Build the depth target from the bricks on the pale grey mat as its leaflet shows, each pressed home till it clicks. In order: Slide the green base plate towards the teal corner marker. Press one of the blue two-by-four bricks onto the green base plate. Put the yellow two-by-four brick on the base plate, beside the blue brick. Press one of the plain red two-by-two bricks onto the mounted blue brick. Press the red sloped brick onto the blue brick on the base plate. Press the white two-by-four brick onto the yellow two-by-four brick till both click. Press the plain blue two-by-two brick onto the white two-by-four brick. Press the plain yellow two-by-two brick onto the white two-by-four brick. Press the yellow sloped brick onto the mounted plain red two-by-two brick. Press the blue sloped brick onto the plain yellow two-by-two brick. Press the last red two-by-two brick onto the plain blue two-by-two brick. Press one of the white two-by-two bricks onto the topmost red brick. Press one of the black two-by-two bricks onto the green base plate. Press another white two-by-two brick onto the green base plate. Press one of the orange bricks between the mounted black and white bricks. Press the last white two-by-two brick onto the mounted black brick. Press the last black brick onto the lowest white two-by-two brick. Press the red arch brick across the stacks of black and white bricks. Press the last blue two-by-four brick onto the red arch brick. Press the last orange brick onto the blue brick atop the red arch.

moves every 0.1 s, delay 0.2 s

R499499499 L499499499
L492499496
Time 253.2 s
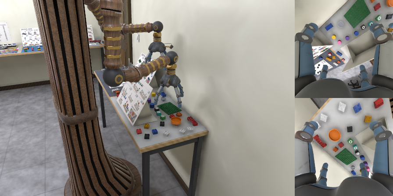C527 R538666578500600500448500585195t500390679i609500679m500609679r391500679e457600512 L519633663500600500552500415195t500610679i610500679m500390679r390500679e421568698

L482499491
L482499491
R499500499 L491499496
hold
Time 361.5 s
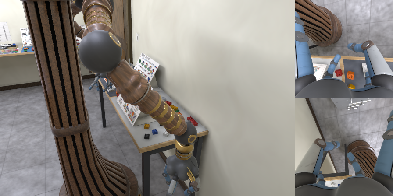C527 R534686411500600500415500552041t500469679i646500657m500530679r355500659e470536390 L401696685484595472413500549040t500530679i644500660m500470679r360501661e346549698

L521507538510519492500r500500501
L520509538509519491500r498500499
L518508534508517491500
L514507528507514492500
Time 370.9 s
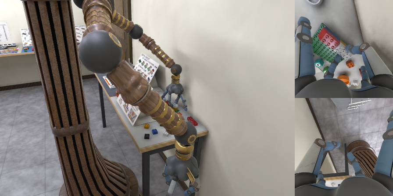C527 R534686411500600500415500552041t500469679i646500657m500530679r355500659e470536390 L553703628500600500572500570024t500521678i628500672m500477677r385500677e479573670

L497516500500500500500
L497515500
hold
L496512500
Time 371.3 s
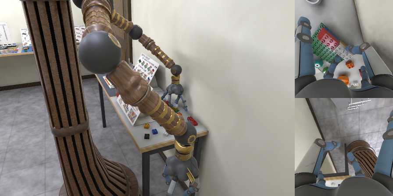C527 R534686411500600500415500552041t500469679i646500657m500530679r355500659e470536390 L553704628500600500571500570024t500520677i628500672m500477677r385500677e479574669

L496504500
L497496500e502496502
L497490500e503492504
L497486500
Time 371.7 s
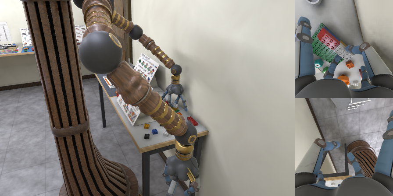C527 R534686411499600500415500552041t500469679i646500657m500530679r355500659e470536390 L553703627499600500572501570024t500521677i628500672m500477677r385500677e479573670

L498491500
L498500500
hold
hold
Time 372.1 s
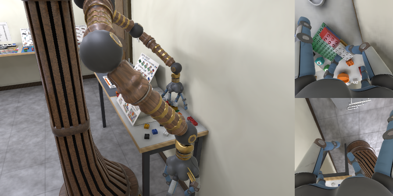C527 R534686411500600500415500552041t500469679i646500657m500530679r355500659e470536390 L553700627500600500572500570024t500521677i628500672m500477678r385500677e479571672

hold
L499500500
L499501500
L499503500
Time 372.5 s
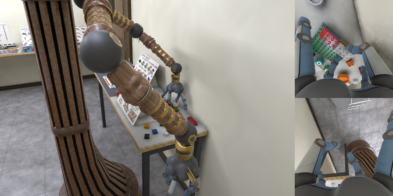C527 R534686411499600500415500552041t500469679i646500657m500530679r355500659e470536390 L553700627499600500572501570024t500521677i628500672m500477678r385500677e479571671

L499505500
L499504501
hold
L499500501
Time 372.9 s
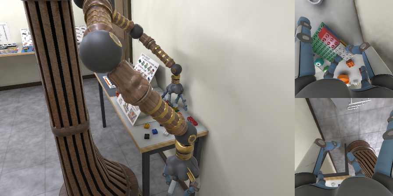C527 R534686411500600500415500552041t500469679i646500657m500530679r355500659e470536390 L553702627499600500572501570024t500521677i628500672m500477678r385500677e479572670

hold
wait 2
L498499500500499500500
L498500500
L498501501
